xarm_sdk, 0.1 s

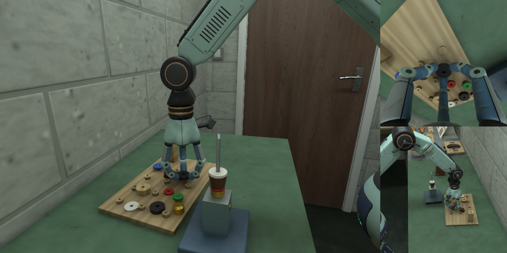R 455 220 899, -1 0 -100, -62 79 0, 28, tips 0 -21 146, 19 11 146, -20 11 146. Base. Camera 133 633 1190, 56 -77 -30, -82 -58 -2
arm.set_servo_cartesian([455.2, 220.3, 899.5, 179.8, -0.5, -141.8])
arm.set_gripper_position(165)
arm.move_thumb(0.0, -21.3, 146.2)
arm.move_index(18.6, 11.0, 146.2)
arm.move_middle(-19.7, 10.8, 146.1)
base.move(0.0, 0.0, 0.0)

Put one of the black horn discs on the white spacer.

arm.set_servo_cartesian([452.1, 222.2, 927.7, 179.8, -0.5, -141.8])
arm.set_gripper_position(76)
arm.move_thumb(0.0, -13.0, 142.5)
arm.move_index(8.4, 4.9, 141.2)
arm.move_middle(-8.5, 4.7, 141.1)
base.move(-0.2, -0.1, 0.0)
